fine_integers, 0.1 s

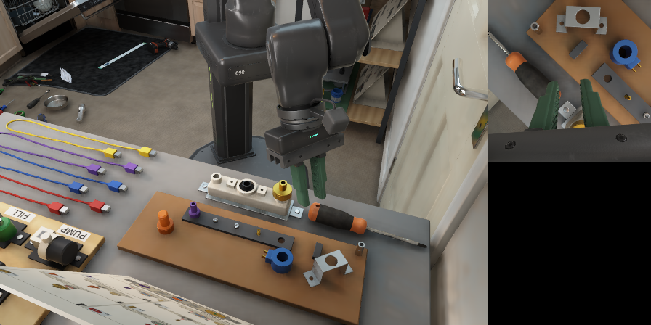R 715 -135 97, 36 6 -93, 17 -99 0, 22. Camera 1055 -367 527, -70 24 -67, 33 94 0
71480,-13508,9651,-30470,-2566,-5682,2209

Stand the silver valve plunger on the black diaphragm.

75458,-10532,9630,-30101,-3464,-6280,2209
